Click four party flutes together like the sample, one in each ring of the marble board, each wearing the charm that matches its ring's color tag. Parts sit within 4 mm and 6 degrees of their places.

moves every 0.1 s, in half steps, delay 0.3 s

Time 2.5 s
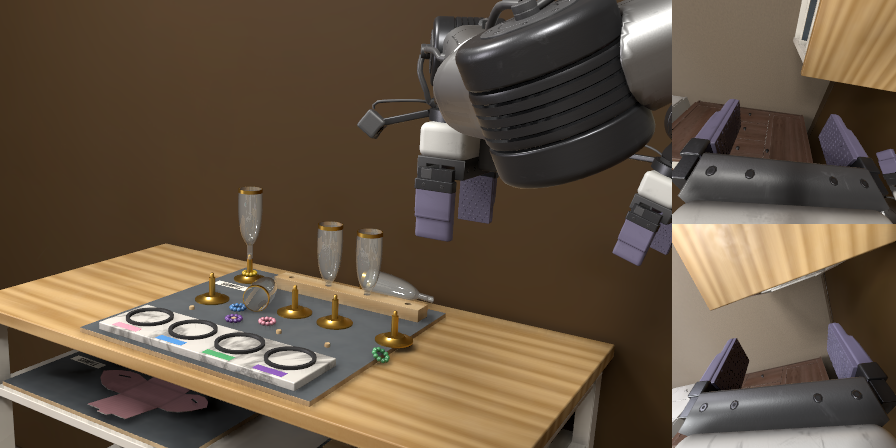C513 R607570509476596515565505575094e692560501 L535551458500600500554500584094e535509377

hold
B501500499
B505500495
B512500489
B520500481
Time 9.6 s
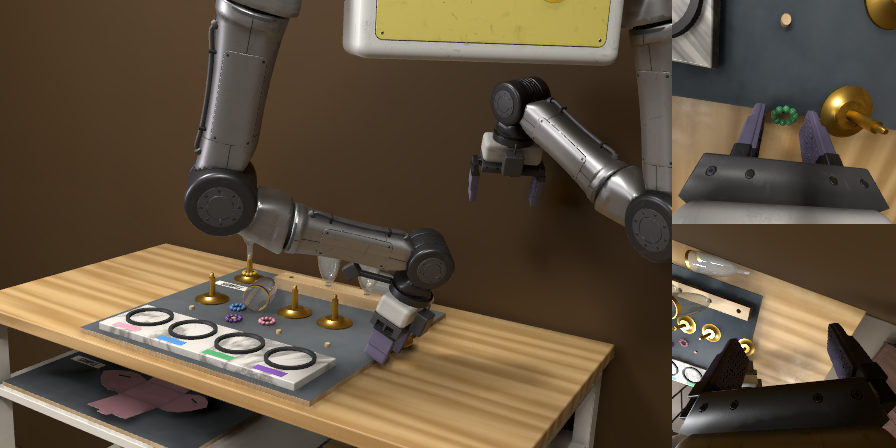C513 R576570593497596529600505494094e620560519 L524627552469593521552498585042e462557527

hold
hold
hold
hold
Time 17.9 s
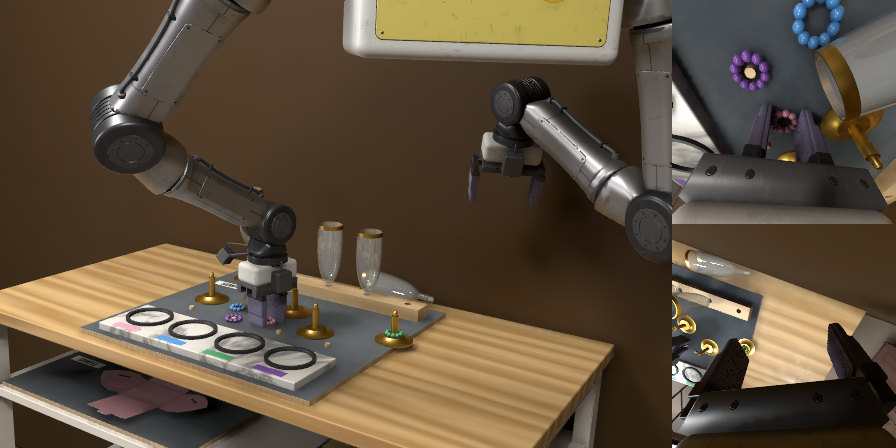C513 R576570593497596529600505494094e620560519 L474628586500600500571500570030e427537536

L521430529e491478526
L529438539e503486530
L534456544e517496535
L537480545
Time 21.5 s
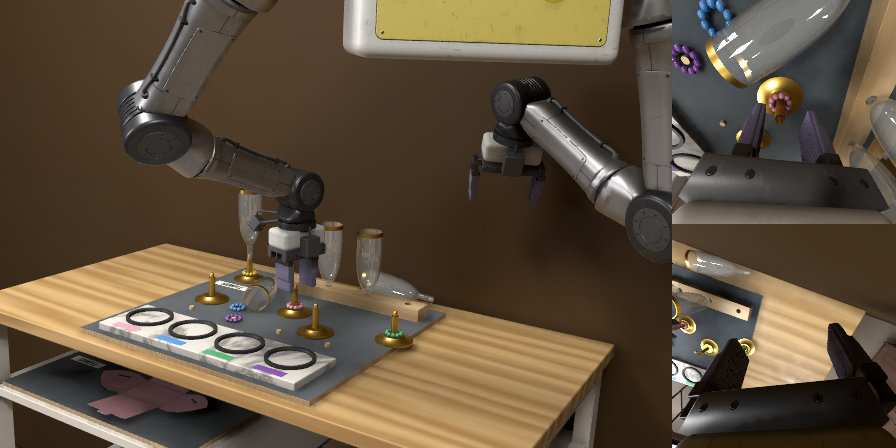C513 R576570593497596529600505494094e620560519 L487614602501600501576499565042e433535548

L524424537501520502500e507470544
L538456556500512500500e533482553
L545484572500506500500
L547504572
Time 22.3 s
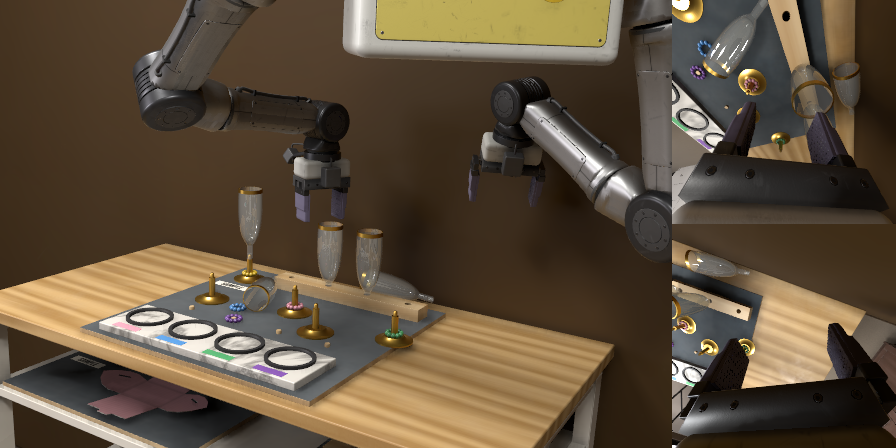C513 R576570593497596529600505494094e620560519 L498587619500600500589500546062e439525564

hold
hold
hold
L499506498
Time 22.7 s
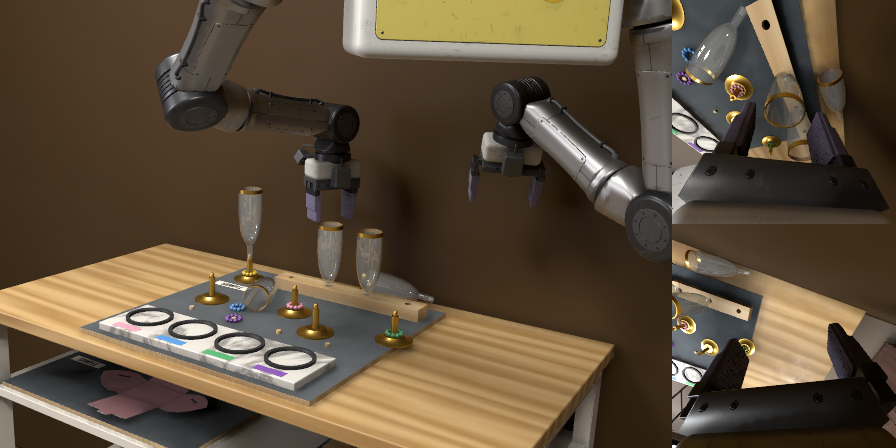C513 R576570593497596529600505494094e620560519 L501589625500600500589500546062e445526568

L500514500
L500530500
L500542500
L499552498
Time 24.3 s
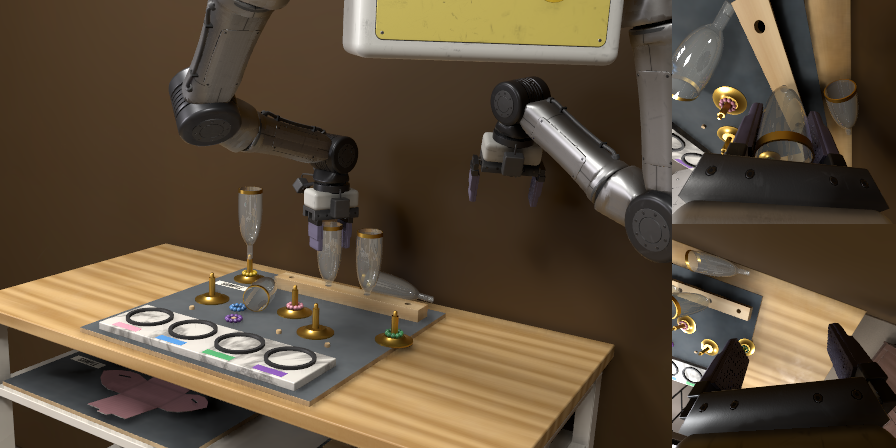C513 R576570593497596529600505494094e620560519 L501603625500600500589500546048e450531566

L500490500
L501474502e488486508
L500456500
L497440497
L492438488
L479450467
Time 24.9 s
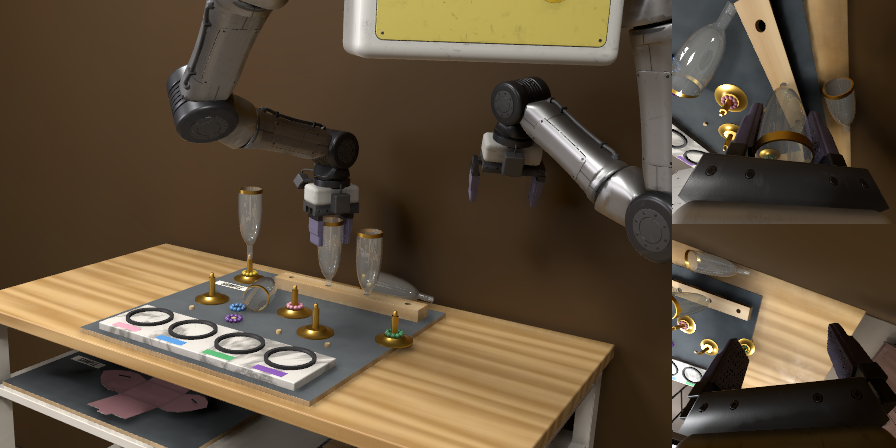C513 R576570593497596529600505494094e620560519 L501599625500600500589500546048e449530567

L465470446
L452490425
L448498418
L451502421e436490446
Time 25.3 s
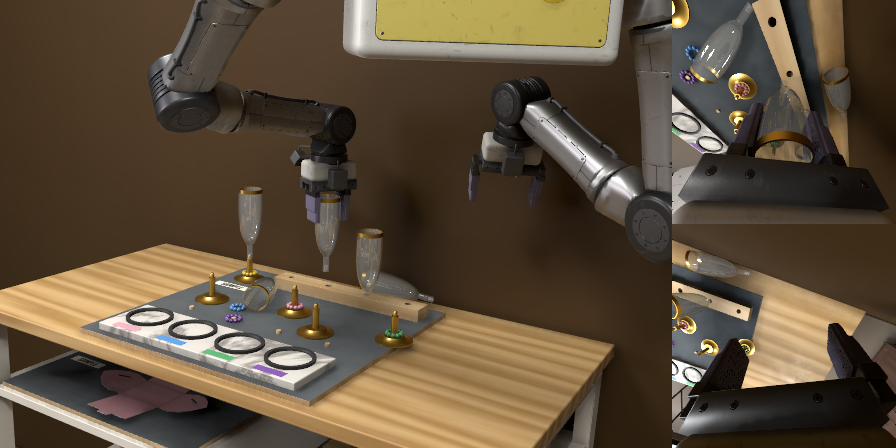C513 R576570593497596529600505494094e620560519 L499588621500600501589500546048e442526566

L459502435
L473502460
L487502479
hold
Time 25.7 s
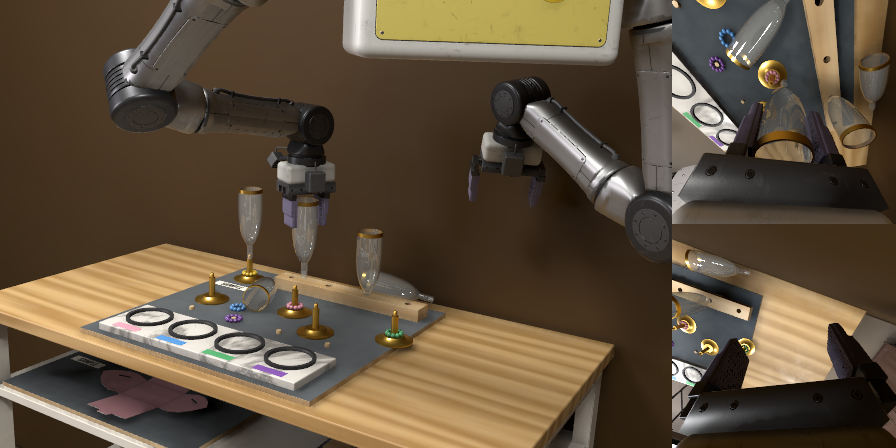C513 R576570593497596529600505494094e620560519 L489587605500600501589500546048e428525555

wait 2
L498502501
L498508501501502502500
L500516500
L502520499
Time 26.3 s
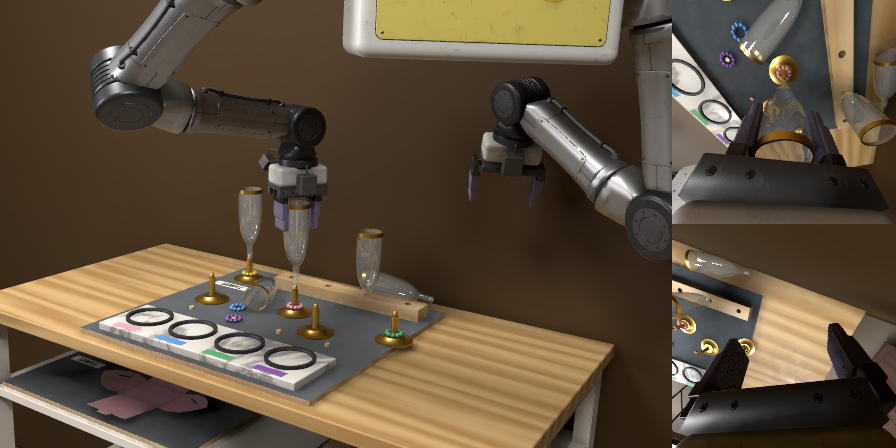C513 R576570593497596529600505494094e620560519 L486588601500600500589500546048e423524551

L500522500
L498522501
L500520500
L499524498
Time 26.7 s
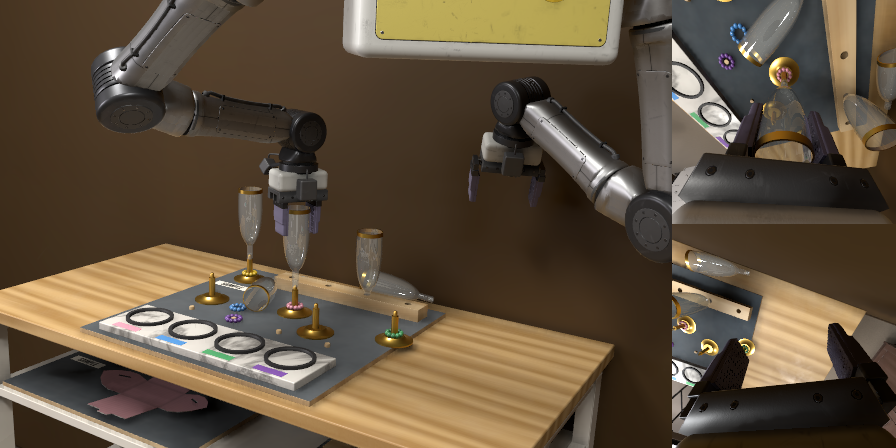C513 R576570593497596529600505494094e620560519 L486590601499600500589500545048e424525551

hold
hold
hold
L499518496
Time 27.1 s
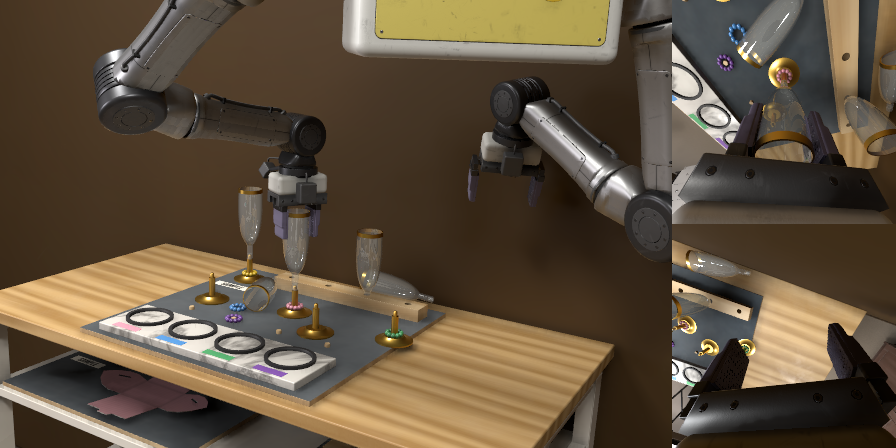C513 R576570593497596529600505494094e620560519 L486592601499600500589501545048e425526551

L501512496
L501490496
L499462498
L498424501
L494404502e474460510
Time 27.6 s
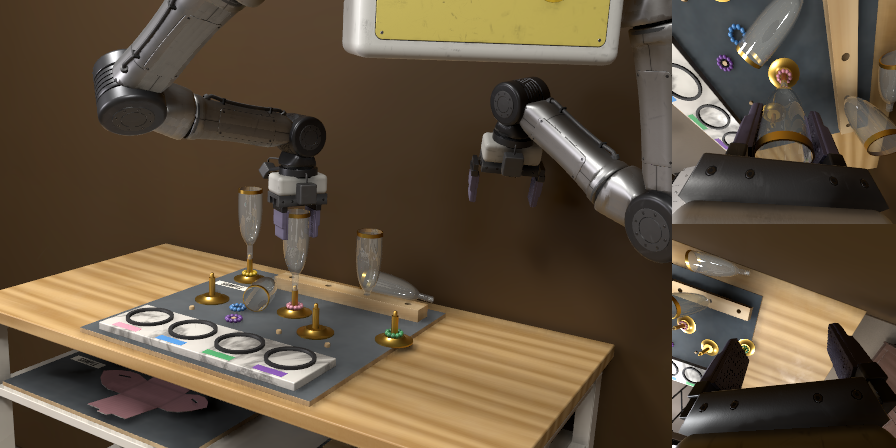C513 R576570593497596529600505494094e620560519 L486592601499600500589500545048e425526551

L481408493e465456502
L464424486e459458487
L436454475e445458464
L414478470
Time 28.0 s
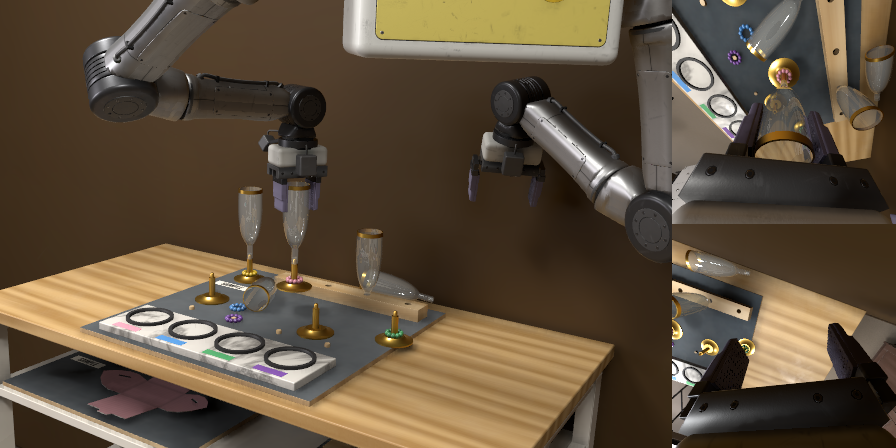C513 R576570593497596529600505494094e620560519 L485577600499600501589500545048e421521551

L395494465
L392498461
L390502460
L392504461
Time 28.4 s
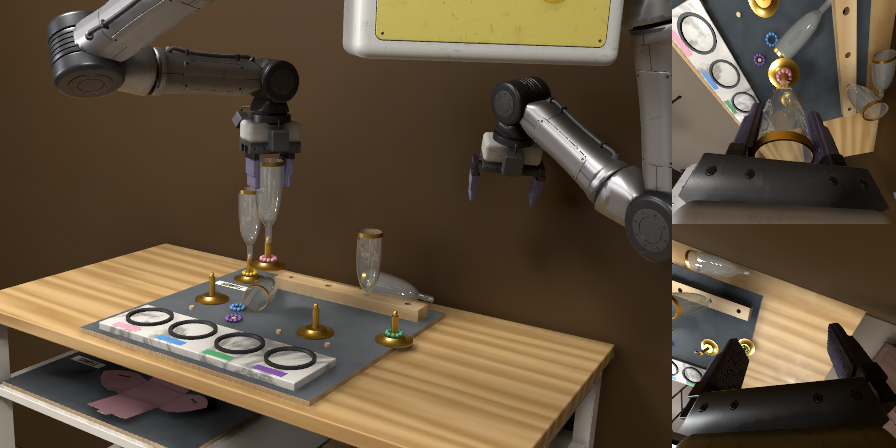C513 R576570593497596529600505494094e620560519 L471568595499600501589500545048e411512545

L397516464
L402532467
L409550467
L416562471
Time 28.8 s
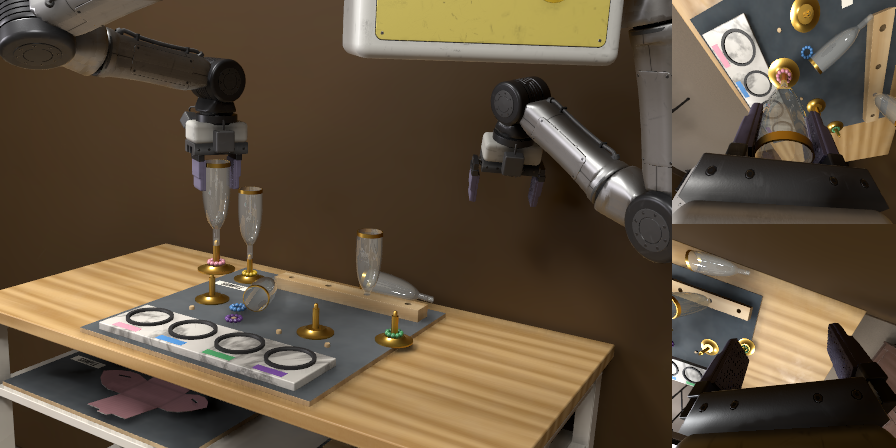C513 R576570593497596529600505494094e620560519 L449568588499600501589500545048e399502529

L427562474
L444552479
L463534488
L484518494
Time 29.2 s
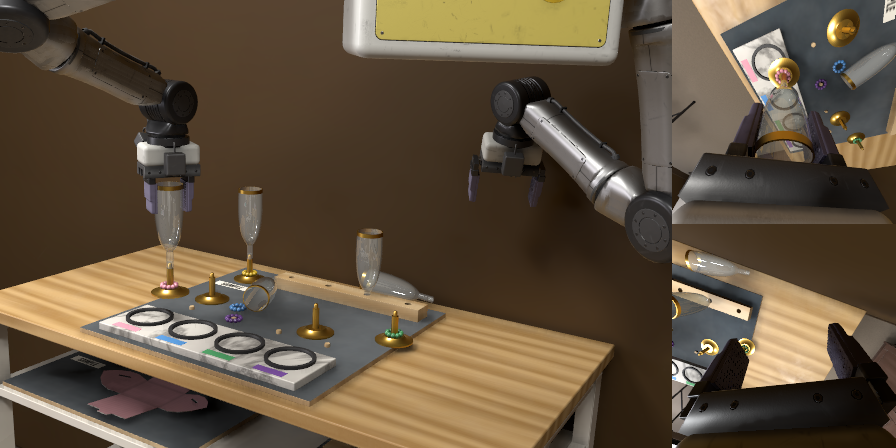C513 R576570593497596529600505494094e620560519 L430579581499600500589500545048e394496519

L496506499
hold
hold
hold
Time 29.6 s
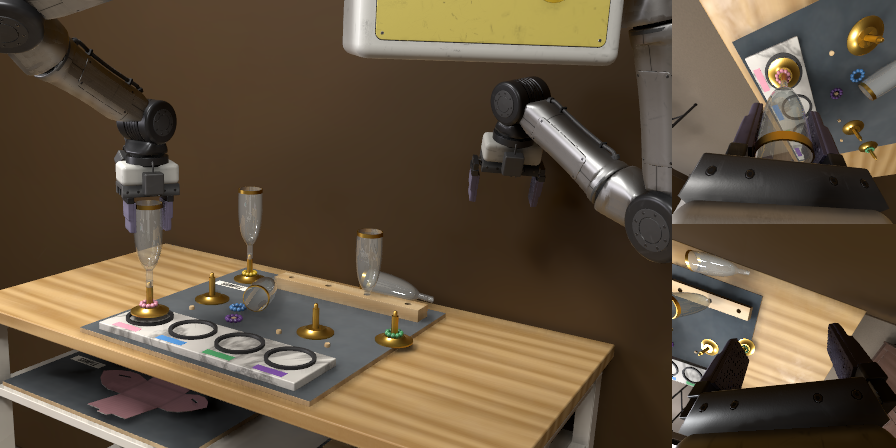C513 R576570593497596529600505494094e620560519 L424585579499600501589500545048e394496516

hold
L500504500
L500510500
L500514500499498498500
L500512500
L500508500
hold
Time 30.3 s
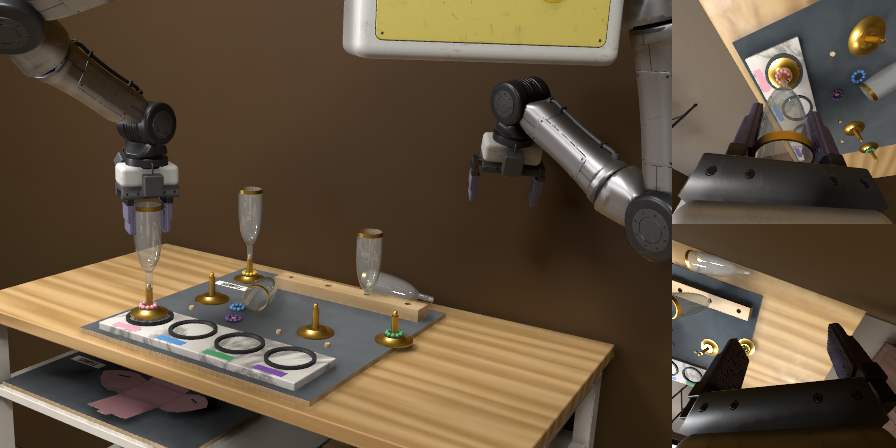C513 R576570593497596529600505494094e620560519 L424586579499600500589500545048e394496517

hold
hold
L499500498500500500515
hold
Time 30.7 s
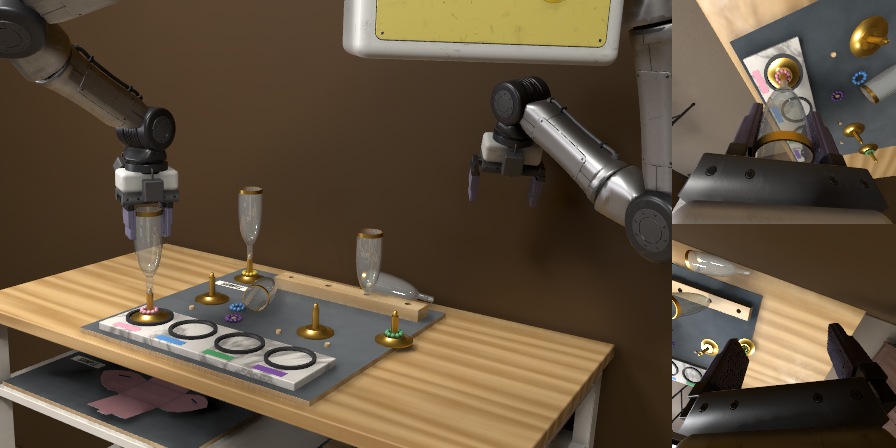C513 R576570593497596529600505494094e620560519 L424588579500600500589500546048e395497517

hold
hold
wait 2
L499500502
L498500507
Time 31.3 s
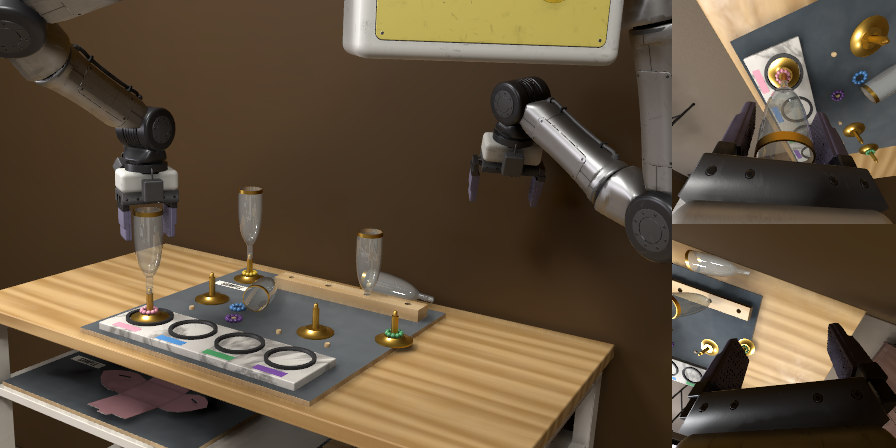C513 R576570593497596529600505494094e620560519 L424588579500600500589500546063e394497517

L492496521
L485492542502502501500e505504524
L486496565504506501500
L498504584504510501500
L515516592507514502497
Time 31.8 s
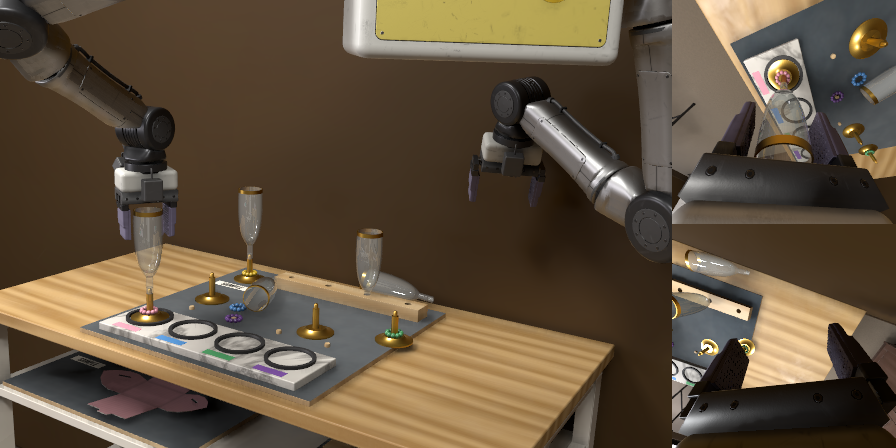C513 R576570593497596529600505494094e620560519 L423588580500600500589500546063e395498518

L529526598511520503500
L536534598513522502500
L540536597513524502500
L544534591513524502500
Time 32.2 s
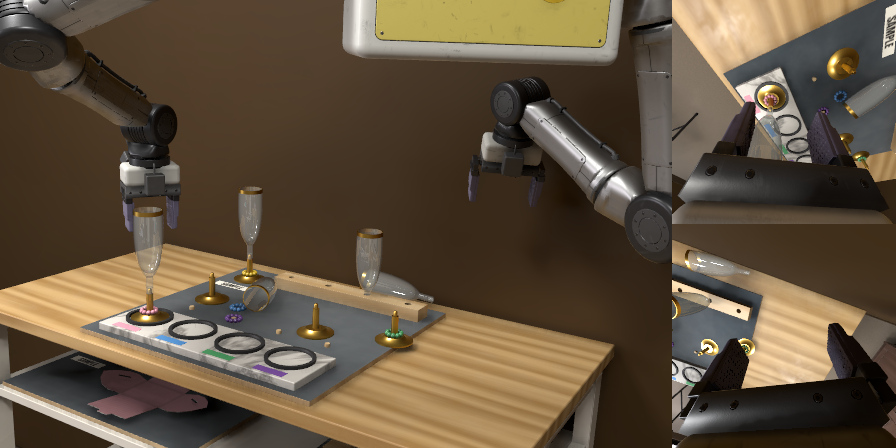C513 R576570593497596529600505494094e620560519 L422589596499600504592499540063e399503527

L549534579513524502500
L557536550513522502500e542528542
L567536515513522502500
L577536479511522503500
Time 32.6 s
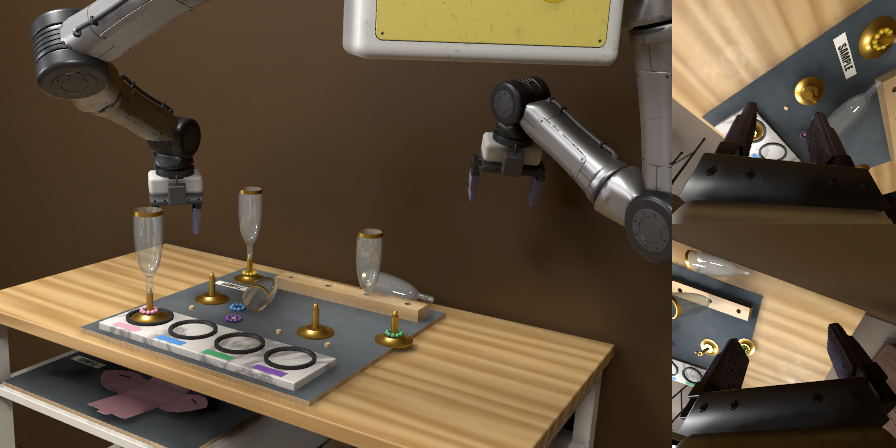C513 R576570593497596529600505494094e620560519 L430596616499599512597498524060e409513540

L585538458511524503500
L589536450513524502500
L589534448513522502500
L582532454511520501500
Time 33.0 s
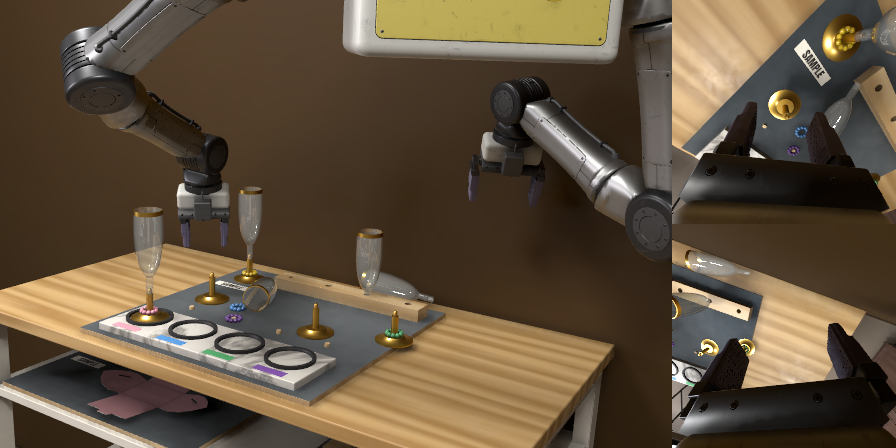C513 R576570593497596529600505494094e620560519 L444603621501598521600498508060e415519545

L571528460509518502500
L550520472506514500500
L528510483504508501500
L511504495
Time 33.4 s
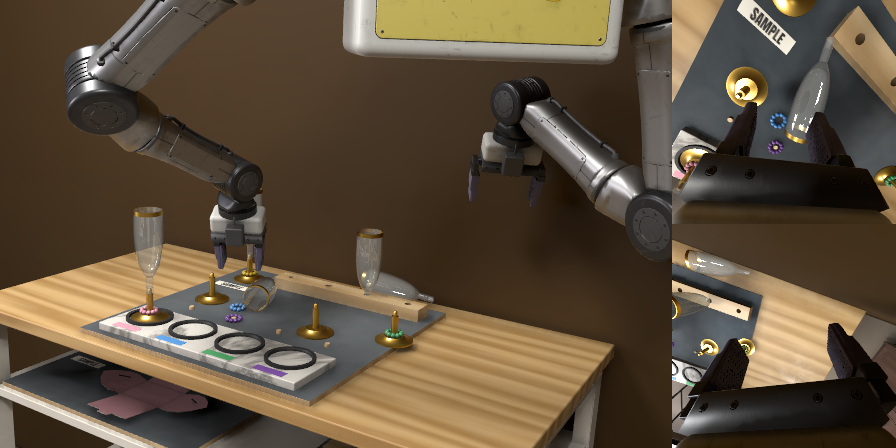C513 R576570593497596529600505494094e620560519 L462610610503596529600499492060e418525540

L503502497
hold
hold
hold
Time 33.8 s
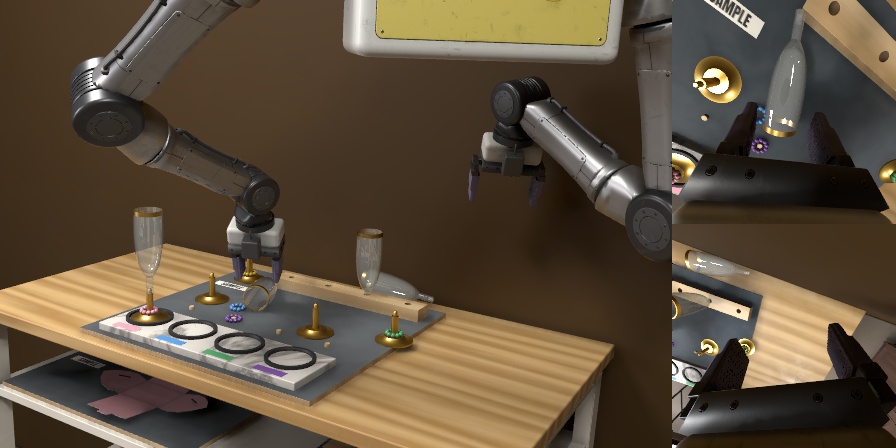C513 R576570593497596529600505494094e620560519 L469613606504595532599501485060e420528539

L499504502
L499512504
L501526510e512508513
L502540514
L503548518
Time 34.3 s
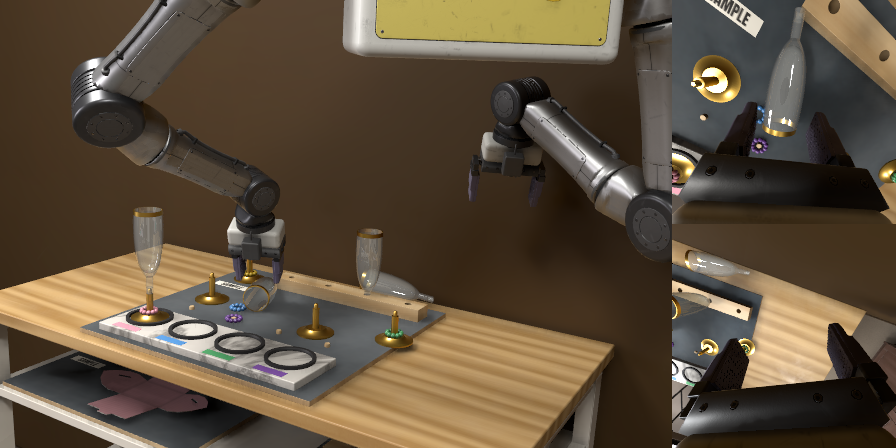C513 R576570593497596529600505494094e620560519 L469613606504595532599500485060e420529539

L505550515499500498500
L503538511
L500522508500500500480
L499510504
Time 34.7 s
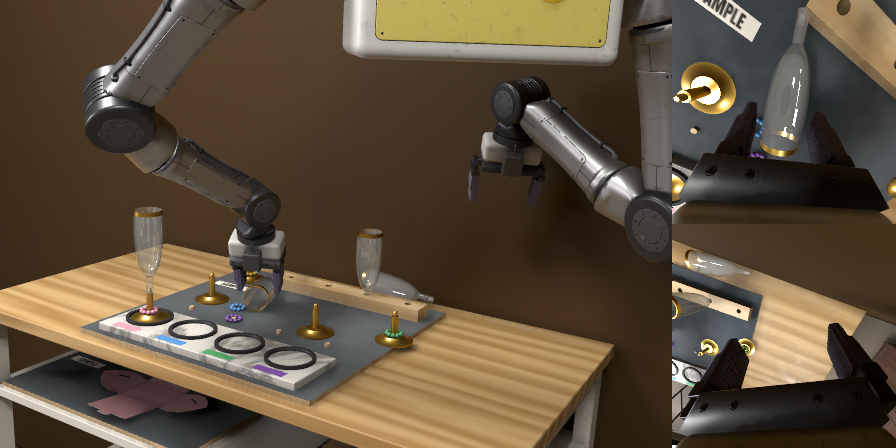C513 R576570593497596529600505494094e620560519 L469620609504595532599500485060e424532541

L501506502
hold
hold
hold
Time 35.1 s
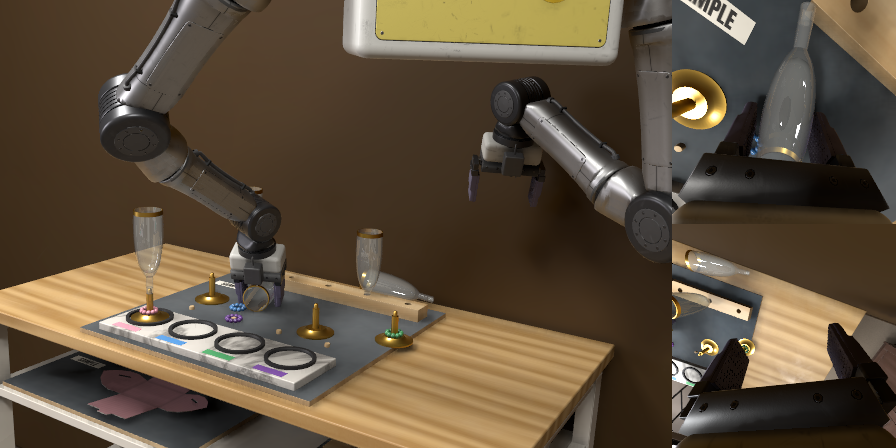C513 R576570593497596529600505494094e620560519 L470626611505595532599500485060e428534543

hold
hold
L500496500
L501490498
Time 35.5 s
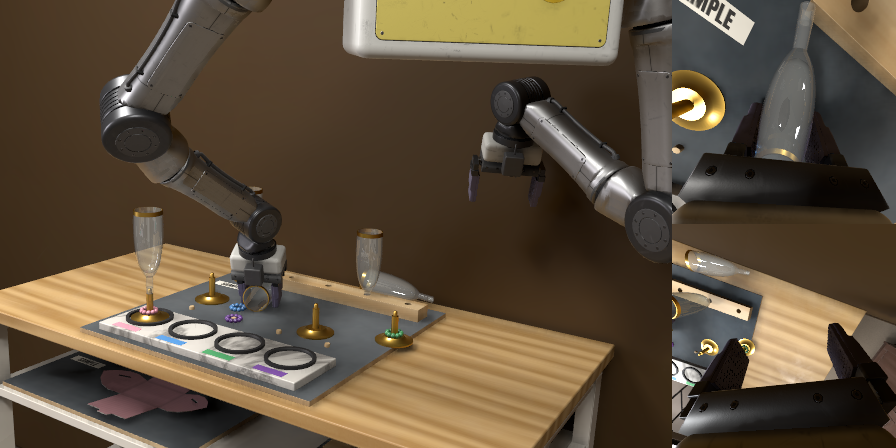C513 R576570593497596529600505494094e620560519 L470627611505595532599500485049e429534543

L505480494496500499500
L512470490491496497500
L526466482482492495500
L538470472475490493500
L546474465469488493500
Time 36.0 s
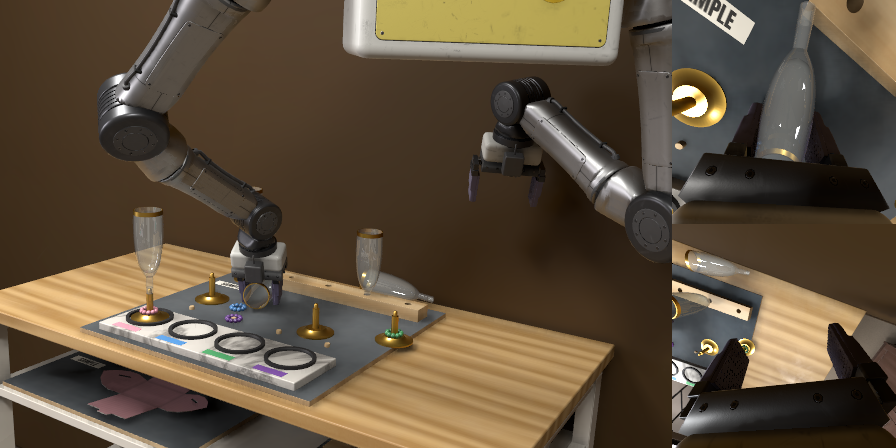C513 R576570593497596529600505494094e620560519 L470625610505595531599500485049e427534543

L550474464466486491500
L550476464464486490500e515496521
L551476462464486490500e517498522
L552476464464486492500
